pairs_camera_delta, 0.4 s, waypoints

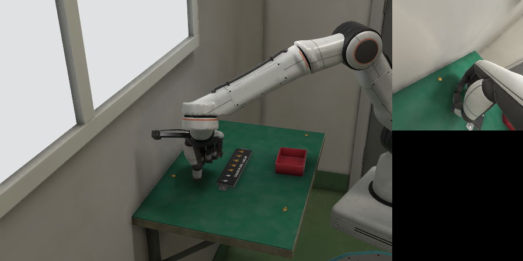R 2 131 1384, 5 88 46, 0 -46 89, 0, tips 24 53 155, 26 79 157, 9 61 96, -14 58 87, -30 57 78. Camera 767, -4 -89 -46

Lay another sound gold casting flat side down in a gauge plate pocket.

position x=+0 y=-9 z=-4 thumb thumb_x=+0 thumb_y=+3 thumb_z=-1 index index_x=+0 index_y=-2 index_z=-1 middle middle_x=+0 middle_y=+1 middle_z=-1 ring ring_x=-1 ring_y=+2 ring_z=-2 little little_x=-1 little_y=+0 little_z=-1
